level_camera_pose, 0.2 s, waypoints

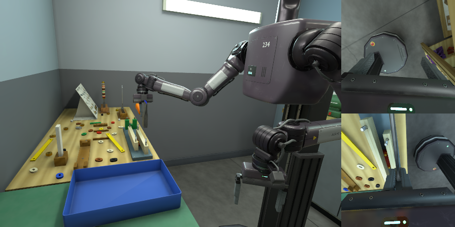R -144 302 1084, 9 96 -28, 96 0 29, 12. L 283 402 497, 0 100 0, -98 0 22, 110. Base. Camera 1252, 1 26 97, 100 -5 0
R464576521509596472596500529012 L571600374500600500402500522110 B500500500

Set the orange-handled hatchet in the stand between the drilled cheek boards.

R461578519509595471595500531000
